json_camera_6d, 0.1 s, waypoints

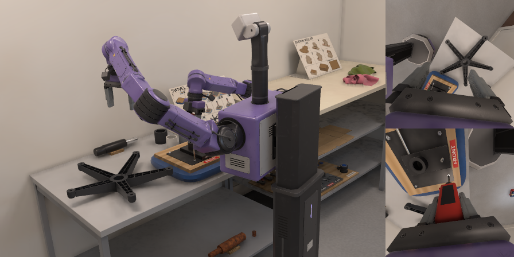R -2 -7 1969, -9 97 23, 64 23 -74, 46. L -266 -88 1651, 6 94 34, -87 -12 48, 94. Base. Camera 1600, -6 -94 -34
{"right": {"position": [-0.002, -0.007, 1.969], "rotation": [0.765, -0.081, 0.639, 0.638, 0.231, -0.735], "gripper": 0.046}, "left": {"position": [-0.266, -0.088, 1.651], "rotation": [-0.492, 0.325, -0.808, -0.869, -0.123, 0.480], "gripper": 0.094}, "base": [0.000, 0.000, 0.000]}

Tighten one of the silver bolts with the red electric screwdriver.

{"right": {"position": [-0.003, -0.001, 1.972], "rotation": [0.765, -0.076, 0.640, 0.638, 0.227, -0.736], "gripper": 0.036}, "left": {"position": [-0.266, -0.088, 1.651], "rotation": [-0.492, 0.324, -0.808, -0.869, -0.123, 0.480], "gripper": 0.094}, "base": [0.000, 0.000, 0.000]}
